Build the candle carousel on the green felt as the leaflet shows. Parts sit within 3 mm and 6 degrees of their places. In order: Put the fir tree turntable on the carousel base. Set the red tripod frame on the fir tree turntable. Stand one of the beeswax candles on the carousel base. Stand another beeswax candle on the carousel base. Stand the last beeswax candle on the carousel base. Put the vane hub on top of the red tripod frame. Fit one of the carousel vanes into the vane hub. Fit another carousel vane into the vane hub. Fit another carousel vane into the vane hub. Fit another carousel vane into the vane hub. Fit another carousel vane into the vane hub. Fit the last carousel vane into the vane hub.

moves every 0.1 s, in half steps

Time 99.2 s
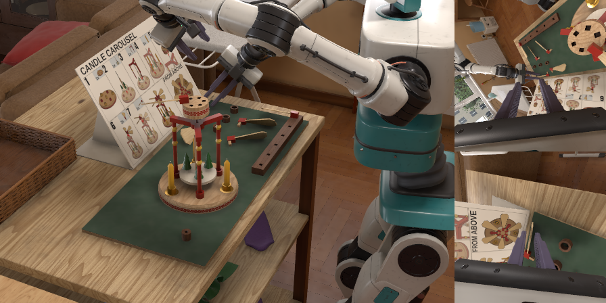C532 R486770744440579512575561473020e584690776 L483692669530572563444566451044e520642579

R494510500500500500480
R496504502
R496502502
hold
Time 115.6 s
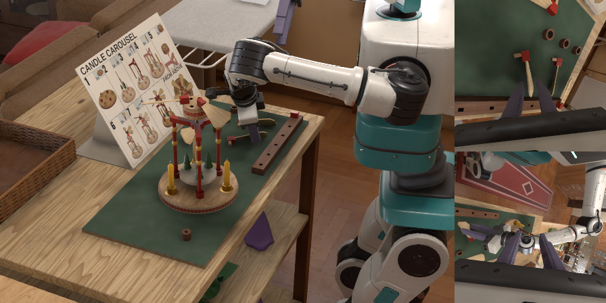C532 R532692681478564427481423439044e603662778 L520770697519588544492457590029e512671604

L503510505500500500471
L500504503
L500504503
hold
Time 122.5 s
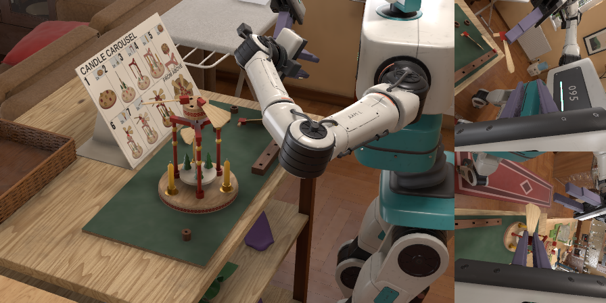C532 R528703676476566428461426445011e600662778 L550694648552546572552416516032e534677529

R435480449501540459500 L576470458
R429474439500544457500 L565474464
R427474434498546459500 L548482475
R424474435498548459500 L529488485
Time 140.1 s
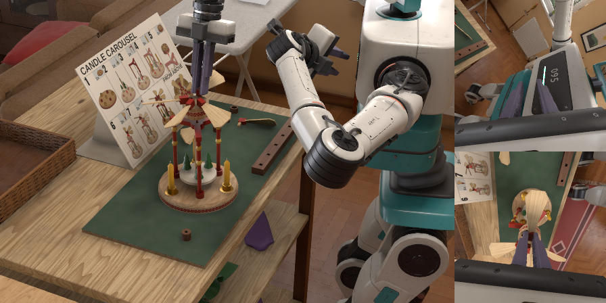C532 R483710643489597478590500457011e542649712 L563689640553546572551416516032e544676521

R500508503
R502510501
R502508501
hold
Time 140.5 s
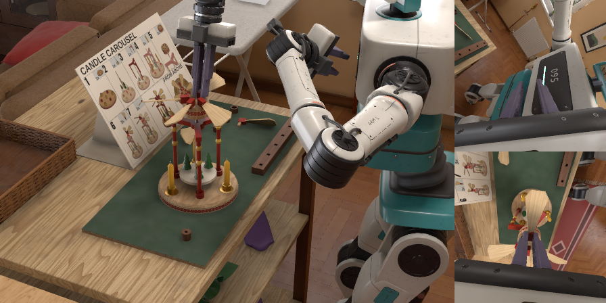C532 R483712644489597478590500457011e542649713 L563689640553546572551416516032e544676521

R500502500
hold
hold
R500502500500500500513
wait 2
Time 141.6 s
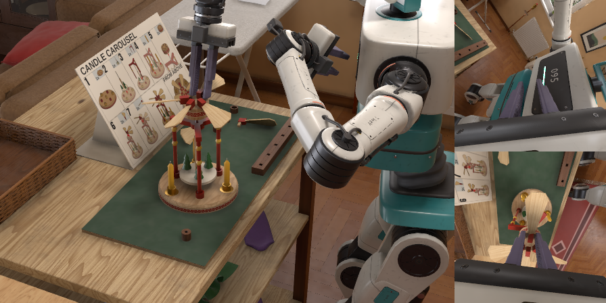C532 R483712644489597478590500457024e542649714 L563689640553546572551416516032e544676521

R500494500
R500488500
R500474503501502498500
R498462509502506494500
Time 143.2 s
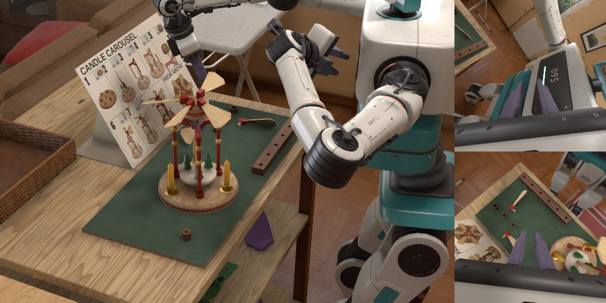C532 R489733693537591515521508402020e536668704 L563689640553546572551416516032e545676521

R556574561538538483500
R561574555540536484500
R567572550540536487500e501522530
R570568547540534490500
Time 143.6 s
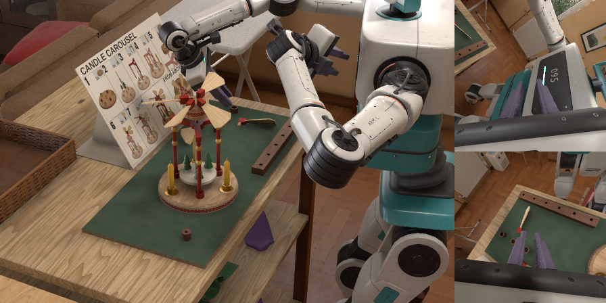C532 R503749705553580529496536407020e535675710 L563689640553546572551416516032e545676521

R571564540540530490500
R569560533538526493500
R560552528528520495500
R547540522518514497500
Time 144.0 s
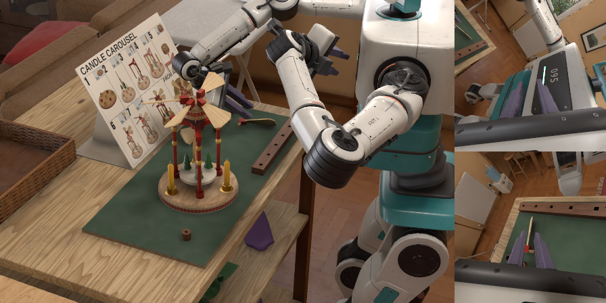C532 R517761712563569537483558420020e535680715 L563689640553546572551416516032e544676521

R531526513510506498500
R516514506
R506506502500500500500
hold
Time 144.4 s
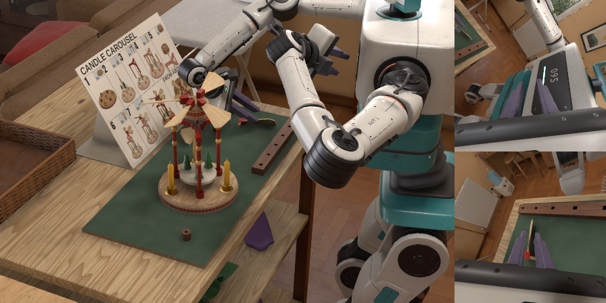C532 R520764713563567538482560422020e536681717 L564689640553546572551416516032e544676521

hold
R504504501503498500500
R510508504506496500500
R517514504504496498500
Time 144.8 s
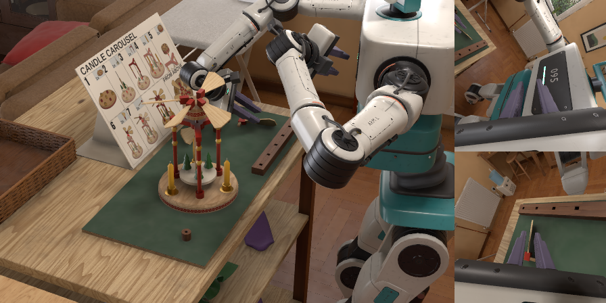C532 R522765714563566541484562424020e535682717 L564689640553546572551416516032e544676521

R520518507503496500500
R522522511503498500500
R521520513
R515516510
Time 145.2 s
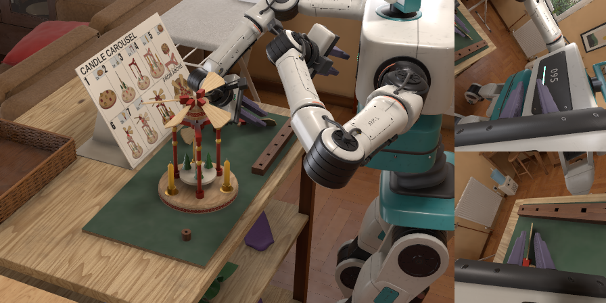C532 R526770716563565542485564424020e536682720 L564689640553546572551416516032e544676521

R508508507500500500480
R505504504
hold
R502502501
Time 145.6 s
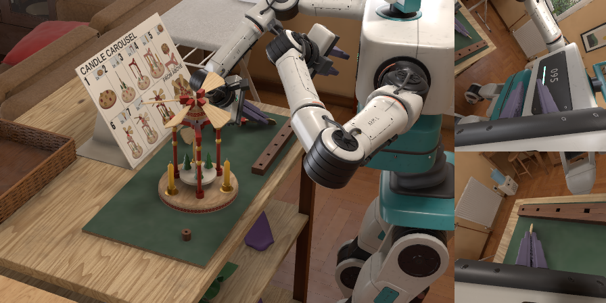C532 R527770717563565542485564424002e536682721 L564689640553546572551416516032e544676521

hold
hold
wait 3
R498496499 L496502505501502508500
R498490499 L490504512501502517500
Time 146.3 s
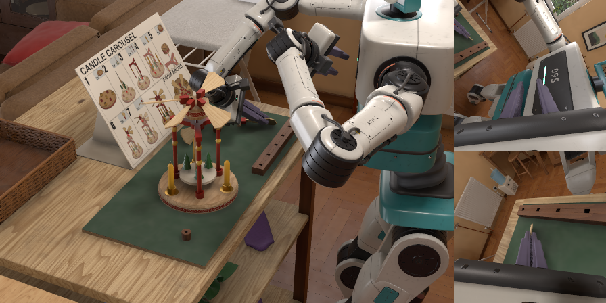C532 R527770716563565542485564424002e536682721 L563689641551548571555418515032e544676521

R500480500 L482506521502504531500
R500468500500502500500 L477508530503508542512
R500460497500510503500 L471512536501512551500
R500458494499520504500 L467514538500514555500
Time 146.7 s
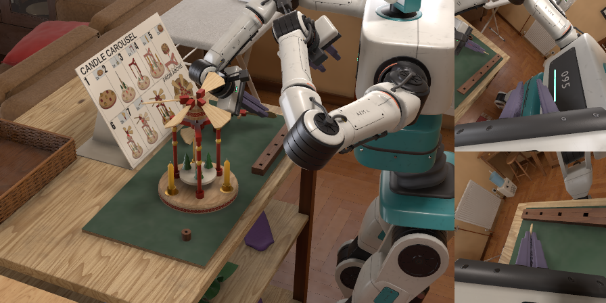C532 R527763716563567539480563425002e537678723 L557691648538562569580440509038e536671528

R495462490499534507500 L466514539498516557500
R489470482499546510500 L466514539496518557500e463448552
R483480474501554508500 L467514538494518556500
R478486470502558507500 L467514538493520554500
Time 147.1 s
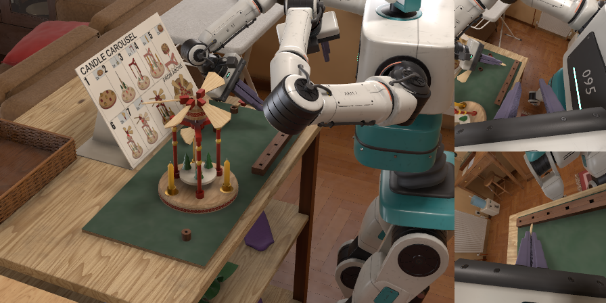C532 R524757712569571516451561438002e539674728 L550694656518576562598479497044e528661540

R476492466502560504500 L466516537488522553500
R476494463500560503500 L466516537485524554500
R477494462500560497500 L467518535482524551500
R479490460500560494500 L468518534481526550500
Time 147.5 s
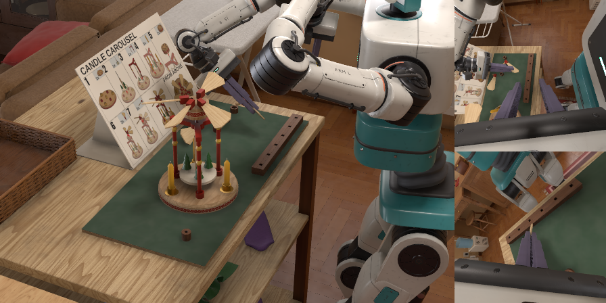C532 R519755704569571484429562466002e539678731 L543698664497586551596516479044e522650556

R480486459501558490500 L467518532478526547500e497448580
R481480460499558489500 L467520532476526546500e503450582
R483478462499558486500 L465522531475528544500e507458583
R483474464499558483500 L467522529471528543500
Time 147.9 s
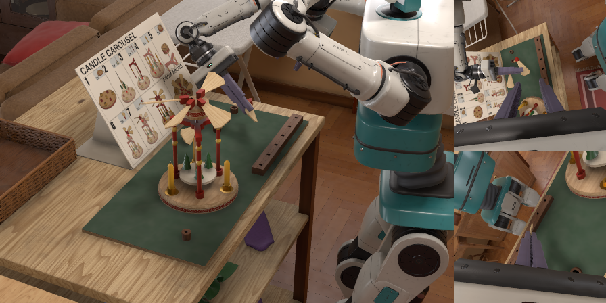C532 R515751695562565455427569499002e542680736 L535703671476590537579540454044e522640575

R486472464497556476500 L466524527468528541500
R488470465495554475500 L468526525467528538500
R489470467494552474500 L469528521470524532500
R488466468494552471500 L473528516476518524500
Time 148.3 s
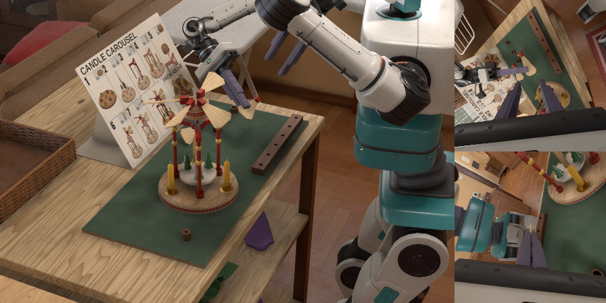C532 R512744687550552431447581523002e546680745 L529709676458588522557544430044e525635593

R489464470491550468500 L480524511484512515500
R491462471488548465500 L488516505491506508500
R492462472487546463500 L493508502
R491462474486544461500
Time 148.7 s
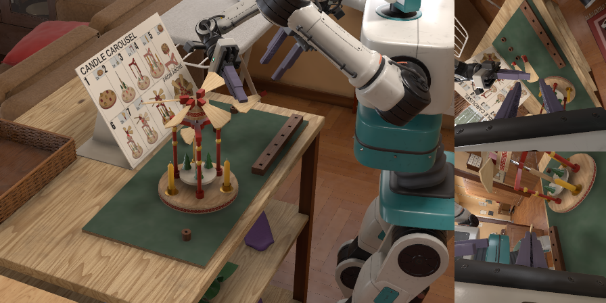C532 R510736681533534412481594529002e553680754 L526712678454587519551543425044e526635599

R491462477483540462500
R493462478482536463500
R494462479485530468500
R494466482488524474500
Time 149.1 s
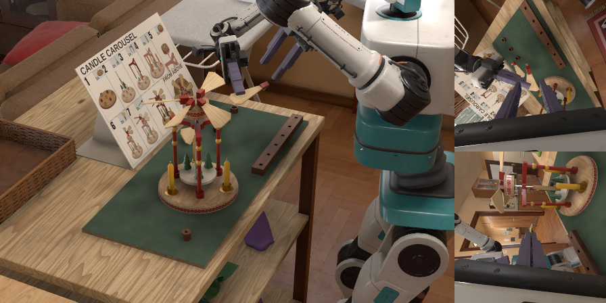C532 R509728676515517403512597519002e560681762 L526712678454587519551543426044e526635599

R498476487492514482500
R498486493494508489500e505496504
R498492496
hold
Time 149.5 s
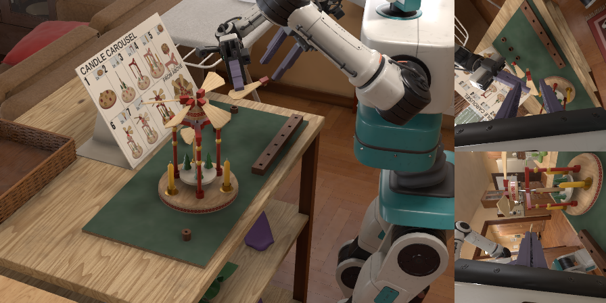C532 R508725675511512401520597514002e562680763 L526712678454587519551543426044e526635599

hold
hold
L496504502
L492510503502500501500
L486518507503500500500
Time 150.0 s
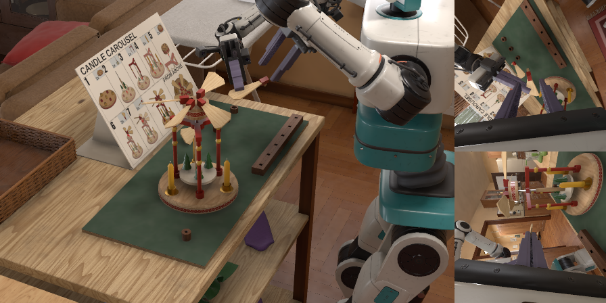C532 R508725675511512401520597514002e562680763 L525713678454587519551544426044e526635599

L483524507
L483528507
L486526507
L490520505
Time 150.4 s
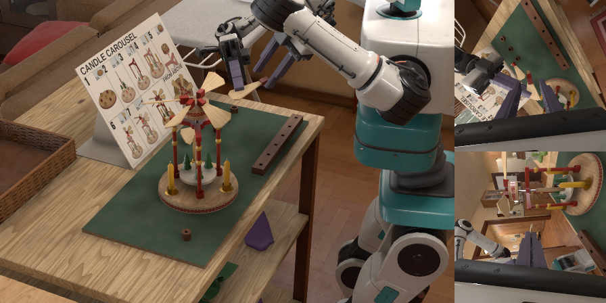C532 R508725675511512401520597514002e562680763 L522719680454587520551544426044e524639600

L493510502500500500464
L496506502
hold
hold
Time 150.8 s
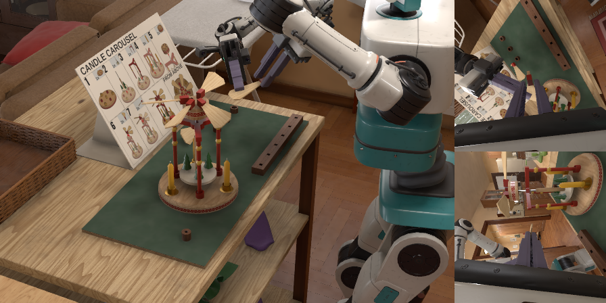C532 R508725675511512401520597514002e562680763 L521720680454587519551544426012e523640601

hold
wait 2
L500500500502500501496
hold
L500500500500502500500
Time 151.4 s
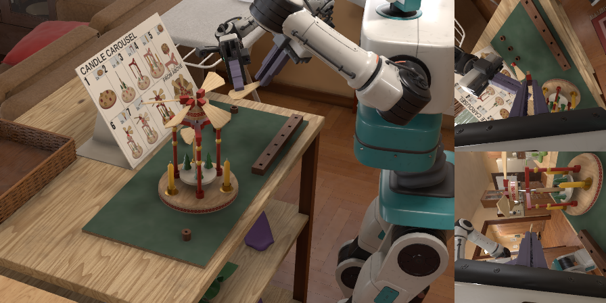C532 R508725675511512401520597514002e562680763 L521720680454586520551544427011e523640601

hold
hold
R503500500500500500530
hold
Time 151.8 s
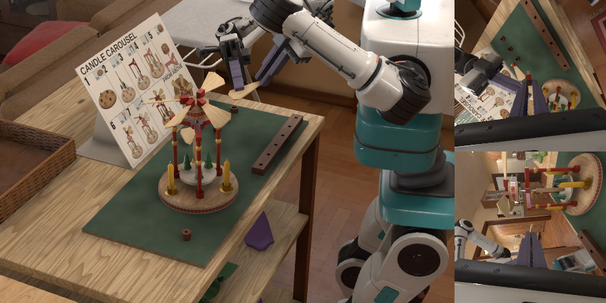C532 R508725675510512401520597514003e563680764 L521720680454587520551544426011e523640600

R500500500
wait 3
L500500500
hold
hold
L500500497
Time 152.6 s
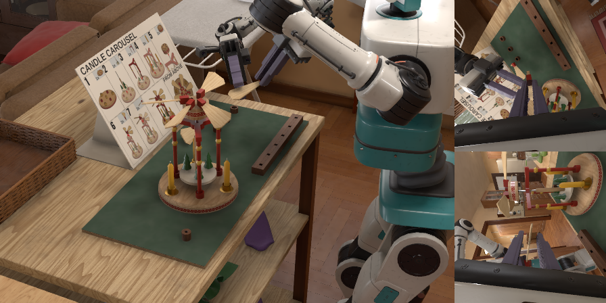C532 R508725675511512401520597514032e563680763 L521720680454587520551544426011e523640600

L501502490
L501502477
L503504466
L505502449497506500500
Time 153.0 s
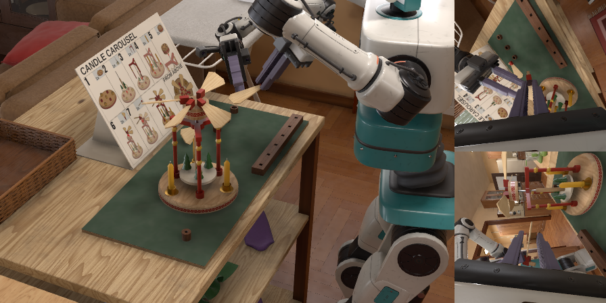C532 R508725675511512401520597514032e563680763 L521721674454587521550544426011e522640596

L506500431493516502500
L505490417489528504500
L499478409486538507500e511496383
L492464408483544507500e523502364
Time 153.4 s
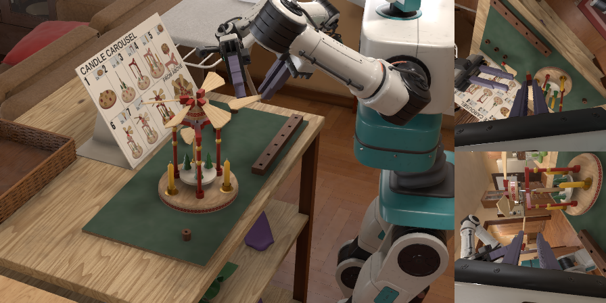C532 R508725675511512401520597514032e563680763 L522718656456586525529540413011e523639576

L485454410482548508500e534516357
L474444417482550508500e541528364
L462436428482550508500
L449430443482550511500
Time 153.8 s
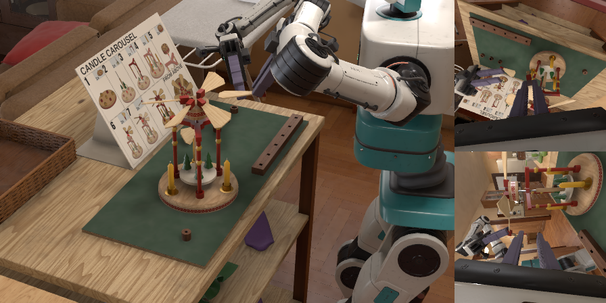C532 R508725675511512401520597514032e563680764 L515705639461587530492529405011e531645547

L437432456484550513500
L424436474485550514500
L415444495485550514500
L409460514487550515500e481504518
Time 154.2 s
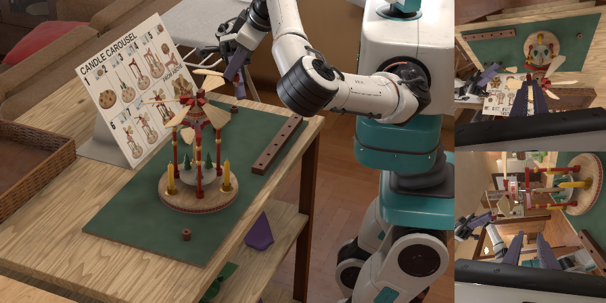C532 R508725675511512401520597514032e563680764 L498692635465587535454517413011e533651539

L407478528488548516500e473502532
L412502538488548516500e466508539
L424526542490546518500
L442544540491540516500
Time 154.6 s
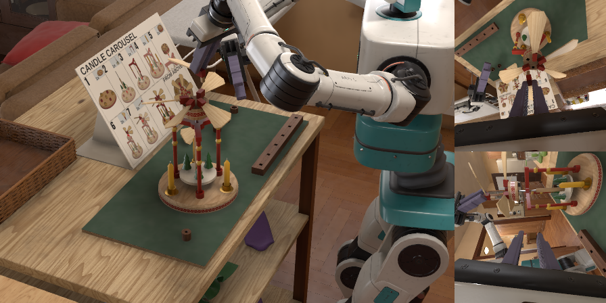C532 R508725675511512401520597514032e563680764 L481694643469587539426504433011e526653546

L460550528494530513500
L477546517498520509500
L489536509499510504500
L497524503
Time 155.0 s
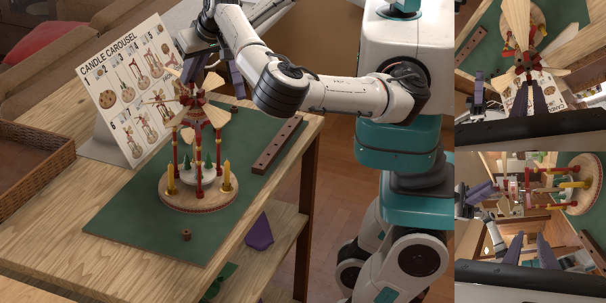C532 R508725675511512401520597514032e563680764 L476703646470586541418498443011e523658549

L500514503
L502506501
hold
L500500500
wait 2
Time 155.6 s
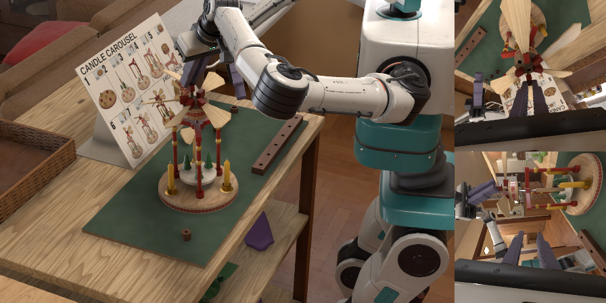C532 R508725675511512401520597514032e563680764 L476704646470586541418498443011e522659549

L500500497497500500500
L500502494496500499500
L498504496496500499500
L498508499
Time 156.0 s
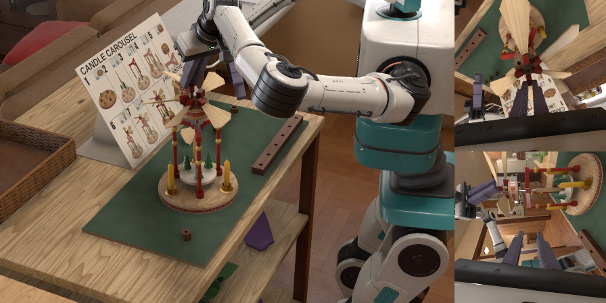C532 R508725675511512401520597514032e563680764 L476705646470587539418497443011e522658550

L500510500
L500510500
L500510500
L500510500
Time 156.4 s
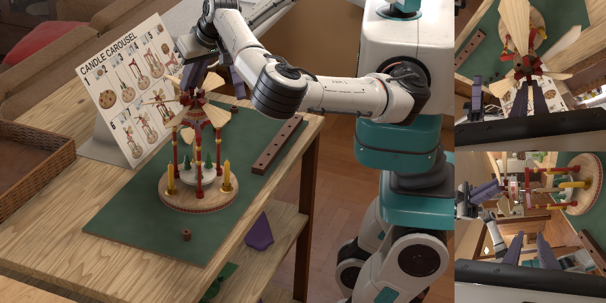C532 R508725675511512401520597514032e563680764 L476707646470587539418497443011e522659550

L502510501
L502510501
L502510501
L502508501
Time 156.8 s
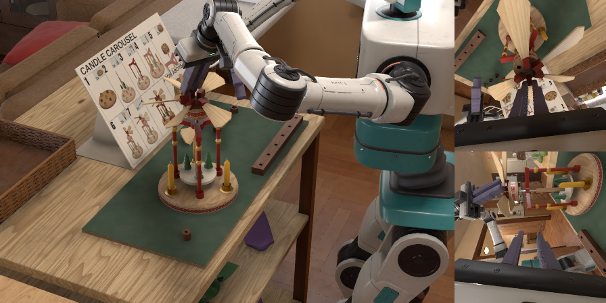C532 R508725675511512401520597514032e563680764 L476709646470587539418497443011e522660550

L500504500
hold
hold
L500500500500500500510
L500500500500500500505
